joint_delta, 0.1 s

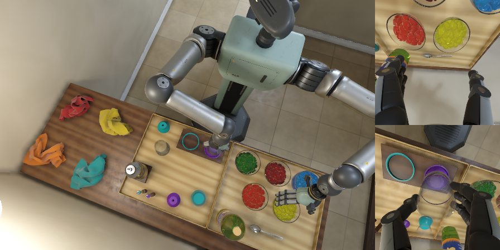R joints 111 15 -110 113 -67 13 76, 434 -19 175, -1 2 -100, -36 93 2, 68, tips 0 -46 145, 23 33 146, 0 41 146, -23 33 146. L joints 127 66 -124 110 -67 -3 41, 582 392 251, 42 0 -91, 0 100 0, 126, tips 0 76 145, 23 -74 147, 0 -74 147, -23 -74 147. Torso joints 809. Base. Camera 652 -85 1232, -25 -10 -96, -36 93 -1

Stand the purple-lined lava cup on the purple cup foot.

R494499497498502493499485t500508499i500495500m500495499r500495499 L500499500499500500500500 B500500500
